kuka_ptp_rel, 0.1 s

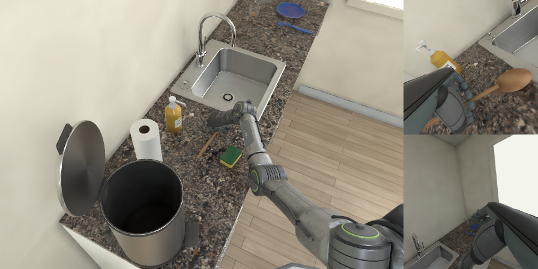R joints 24 90 106 75 -40 70, 673 -514 606, 58 55 -60, 81 -47 35, 114, tips 18 -13 147, 25 124 148, 5 125 149, -15 125 145, -33 123 122. L joints 48 3 47 -24 -72 60, 836 241 38, 0 0 -100, -71 -70 0, 0, tips 21 -43 128, 23 -64 130, 8 -53 75, -12 -49 67, -26 -49 61. Torso joints 930. Camera 40 634 1164, 56 -22 -80, -32 -95 4

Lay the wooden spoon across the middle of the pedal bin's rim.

L: PTP_REL {A1 0.05, A2 -0.05, A3 -0.09, A4 -0.04, A5 0.02, A6 0.06}
L: GRIP(0.6)
L: SET_index({index_x -0.1, index_y -0.5, index_z -1.2})
L: SET_ring({ring_x 0.3, ring_y -1.9, ring_z -0.8})
L: SET_little({little_x -0.6, little_y -1.1, little_z -1.1})
